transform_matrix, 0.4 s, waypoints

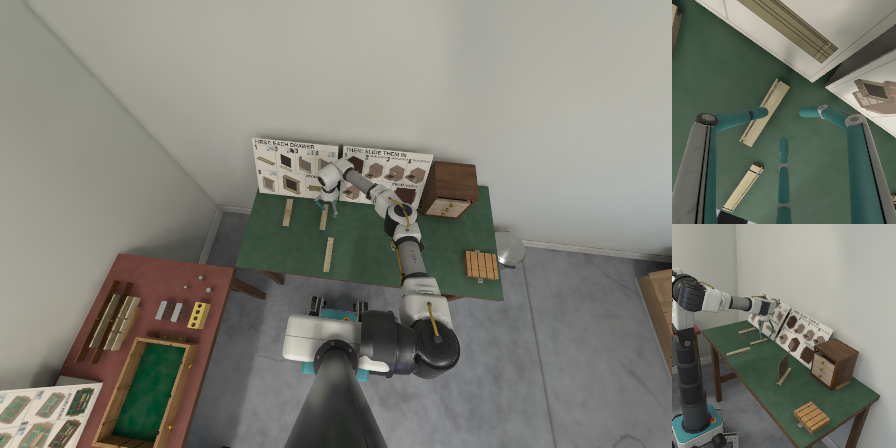R 602 97 54, 0 -1 -100, 4 -100 1, 55, tips 0 -34 199, 29 17 200, -29 17 200. Base. Camera 38 -3 1180, 39 5 -92, 12 -99 -1
matrix: 0.999 0.036 0.004 0.602 0.036 -0.999 -0.009 0.097 0.004 0.009 -1.000 0.054; gripper: 0.055; thumb: 0.000 -0.034 0.199; index: 0.029 0.017 0.200; middle: -0.029 0.017 0.200
base: 0.000 0.000 0.000

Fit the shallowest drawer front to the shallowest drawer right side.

matrix: 0.999 0.036 0.004 0.602 0.036 -0.999 -0.009 0.097 0.003 0.009 -1.000 0.054; thumb: 0.000 -0.035 0.199; middle: -0.030 0.017 0.200
base: 0.001 0.114 -0.001
